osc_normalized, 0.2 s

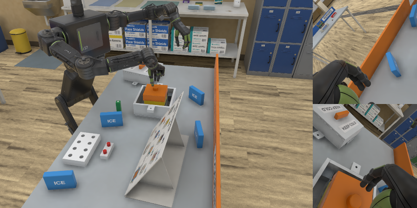R 494 102 180, 3 0 -100, -32 95 -1, 45, tips 15 17 124, 24 77 125, 6 77 125, -10 41 60, -21 40 54. L 468 390 296, 0 0 -100, -100 0 0, 30, tips 15 -24 125, 23 -69 126, 6 -69 125, -10 -40 66, -22 -39 59. Base. Camera 1288 -823 865, -53 63 -57, 77 64 -1

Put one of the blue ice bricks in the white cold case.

[0.007, -0.222, 0.125, 0.005, 0.001, -0.108, 0.03, 0.000, 0.000, 0.000, 0.000, 0.000, 0.000, 0.000, 0.000, 0.000, 0.000, -0.003, 0.013, -0.001, -0.007, 0.018, 0.000, 0.004, -0.001, 0.000, 0.000, 0.000, 0.37, 0.000, 0.000, 0.000, 0.000, 0.000, 0.000, 0.000, 0.000, 0.000, 0.000, 0.000, 0.000, 0.000, 0.000, 0.000, 0.000, 0.000, 0.000]
